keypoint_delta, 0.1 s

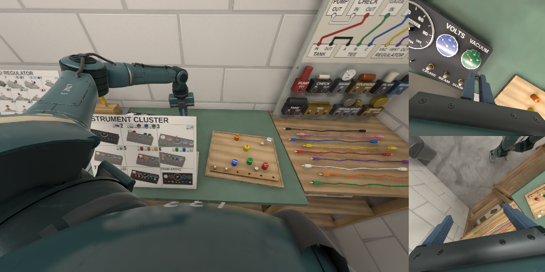R 553 133 -81, 0 100 0, -86 0 52, 110. L -104 456 561, 0 100 -1, 99 0 13, 10. Base. Head 31 47. Camera 579, 0 73 68, 100 0 0

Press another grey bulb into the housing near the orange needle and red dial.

R500500500 L446501510490500501510500503 B500500500 E499500
